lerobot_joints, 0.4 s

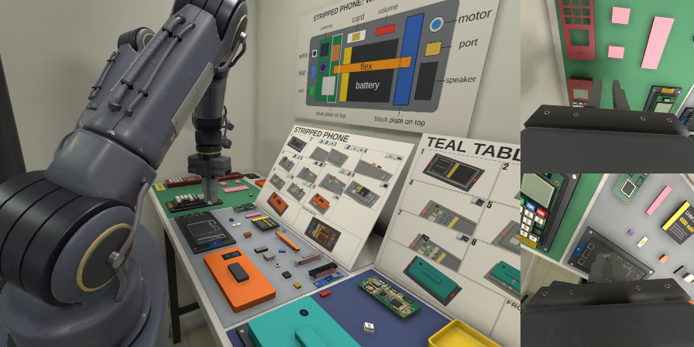R joints -42 54 16 88 -29 59 34, 345 160 73, 0 -1 -100, 64 -77 1, 12. L joints 15 29 -20 82 -8 60 -29, 458 471 91, 0 0 -100, 0 -100 0, 18. Torso joints 459. Base. Camera 114 -512 348, 48 83 -28, 87 -50 3
{"right_j1.pos": -42.2, "right_j2.pos": 54.2, "right_j3.pos": 15.9, "right_j4.pos": 88.3, "right_j5.pos": -29.4, "right_j6.pos": 59.5, "right_j7.pos": 33.6, "right_grip.pos": 11, "left_j1.pos": 14.7, "left_j2.pos": 28.7, "left_j3.pos": -20.5, "left_j4.pos": 82.3, "left_j5.pos": -8.2, "left_j6.pos": 59.7, "left_j7.pos": -28.6, "left_grip.pos": 16, "t1.pos": 458.7, "forward.pos": 0.0, "left.pos": 0.0, "turn_left.pos": 0.0}

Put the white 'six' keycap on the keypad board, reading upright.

{"right_j1.pos": -56.6, "right_j2.pos": 66.9, "right_j3.pos": 9.2, "right_j4.pos": 67.2, "right_j5.pos": -19.8, "right_j6.pos": 65.6, "right_j7.pos": 66.7, "right_grip.pos": 8, "left_j1.pos": 14.6, "left_j2.pos": 28.7, "left_j3.pos": -20.5, "left_j4.pos": 82.3, "left_j5.pos": -8.2, "left_j6.pos": 59.8, "left_j7.pos": -28.6, "left_grip.pos": 16, "t1.pos": 458.7, "forward.pos": 0.0, "left.pos": 0.0, "turn_left.pos": 0.0}
